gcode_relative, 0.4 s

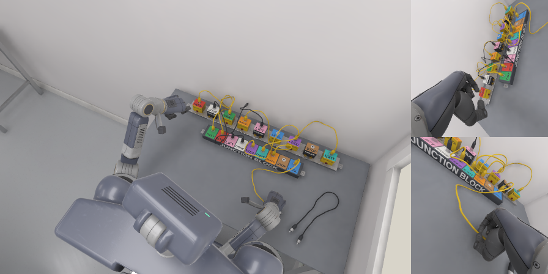R 394 -198 15, 0 0 -100, 100 -10 0, 0, tips 18 38 107, 19 52 108, 7 45 65, -10 42 58, -21 41 53. L 521 292 228, 23 14 -96, -77 64 -9, 10, tips 17 -29 106, 17 -65 108, 6 -43 74, -10 -40 66, -22 -39 60. Base. Camera -15 -140 1236, 42 24 -87, 45 -89 -3

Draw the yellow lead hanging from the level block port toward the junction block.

T1 G91 G1 X2.1 Y45.9 Z-13.7 A1.3 B-0.3 C-1.5 S0.0
T2 G91 G1 X0.0 Y0.3 Z-0.1 A0.0 B0.0 C0.0 S10.1
